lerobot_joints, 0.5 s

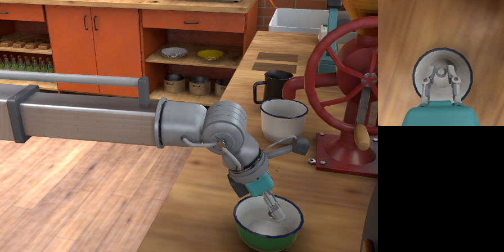R joints -50 214 214 9 -61 161, 672 786 59, 21 46 -86, 92 -40 0, 23. Torso joints 588. Camera 1121 357 520, -78 44 -44, 49 87 -1
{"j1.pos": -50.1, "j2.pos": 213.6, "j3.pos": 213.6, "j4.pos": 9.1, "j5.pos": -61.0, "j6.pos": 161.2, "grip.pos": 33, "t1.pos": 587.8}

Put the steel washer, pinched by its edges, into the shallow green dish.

{"j1.pos": -50.1, "j2.pos": 214.0, "j3.pos": 214.0, "j4.pos": 9.1, "j5.pos": -61.1, "j6.pos": 161.2, "grip.pos": 30, "t1.pos": 547.8}
